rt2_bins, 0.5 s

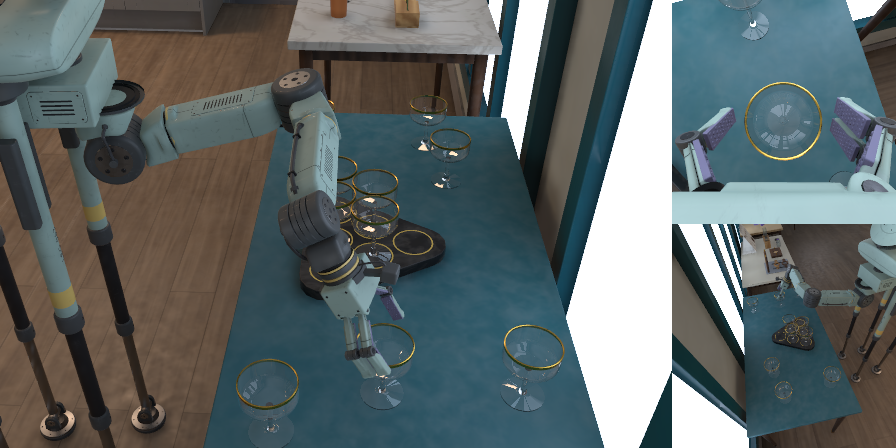R 701 -416 118, 48 -19 -86, -36 -93 0, 115. Base. Camera 575 -1188 933, 4 80 -60, 100 -5 1

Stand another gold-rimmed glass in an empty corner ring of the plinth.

0 128 128 117 128 128 128 73 128 128 128
